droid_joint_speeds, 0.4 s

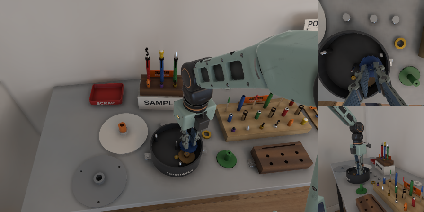R joints -9 11 -31 123 8 47 -3, 387 -120 71, 1 0 -100, -39 -92 0, 14. Torso joints 243. Base. Camera 183 225 695, 45 -47 -76, -73 -68 -2

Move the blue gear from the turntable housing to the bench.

[-0.06, -0.17, -0.01, -0.11, -0.14, 0.25, 0.15, 1.00, 0.000, 0.000, 0.000, 0.000]
